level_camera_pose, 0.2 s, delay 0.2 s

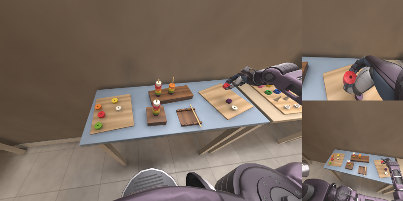R 415 362 416, -33 93 18, 46 0 89, 31, tips 13 17 104, 19 60 105, 5 61 105, -8 35 50, -18 34 45. Base. Camera 1354, 0 76 65, 100 0 0
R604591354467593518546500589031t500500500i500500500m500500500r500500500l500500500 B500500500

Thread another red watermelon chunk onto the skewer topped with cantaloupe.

R579585357464593512532500595016t500506499i500497500m500497499r499500500
